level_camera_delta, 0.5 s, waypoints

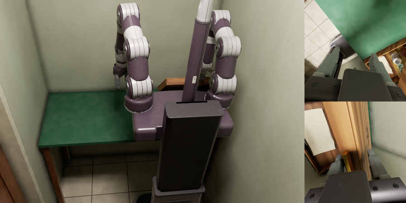R 318 1017 1370, -6 87 50, -10 -50 86, 55. L -111 986 1269, 0 100 1, 61 -1 79, 70. Base. Camera 1350, 4 66 75, 100 -6 0

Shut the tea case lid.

R500540460501499500504 L500500500500500500500 B500500500
